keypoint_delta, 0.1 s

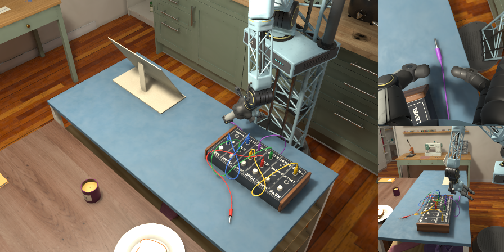R 213 1267 1334, -22 86 45, 90 0 44, 40, tips 0 -33 158, 30 122 159, 0 31 160, -30 125 157. Base. Camera 1325, 0 70 71, 100 0 0

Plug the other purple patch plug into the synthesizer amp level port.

R492517517508500504492500496t500505500i500502498m500495500r500500500 B500500500
